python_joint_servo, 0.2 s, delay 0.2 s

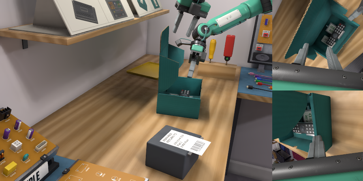R joints 65 69 -92 103 -71 44 -163, 531 -309 90, 14 58 -80, 4 -81 -58, 0. L joints 104 -2 -102 85 88 -72 17, 578 -163 299, 29 -10 -95, -91 -33 -25, 44. Torso joints 667. Base. Camera 525 917 468, 18 -92 -36, -98 -21 5
right.servo_j([1.135, 1.206, -1.597, 1.791, -1.241, 0.763, -2.849])
right.gripper.move(0.000)
left.servo_j([1.813, -0.028, -1.781, 1.490, 1.533, -1.260, 0.293])
left.gripper.move(0.044)
torso.move(0.667)
base.move(0.000, 0.000, 0.000)

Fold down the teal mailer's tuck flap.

right.servo_j([1.131, 1.195, -1.611, 1.785, -1.273, 0.752, -2.831])
left.servo_j([1.827, -0.140, -1.771, 1.187, 1.638, -1.369, -0.276])
torso.move(0.664)
